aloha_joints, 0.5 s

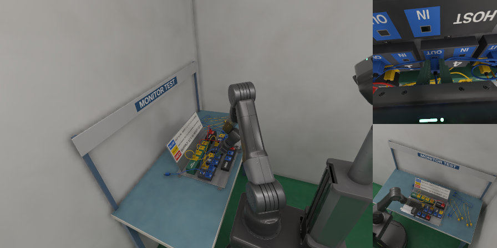R joints 58 49 91 57 34 -105, 389 -392 59, 56 1 -83, 0 100 1, 17. Torso joints 509. Base. Camera 67 501 920, 44 -73 -52, -89 -45 -13
[1.009, 0.856, 1.592, 0.996, 0.600, -1.830, 0.15, 0.509, 0.000, 0.000, 0.000]

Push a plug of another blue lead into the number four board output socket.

[1.010, 0.891, 1.583, 1.027, 0.586, -1.868, 0.00, 0.509, 0.000, 0.000, 0.000]
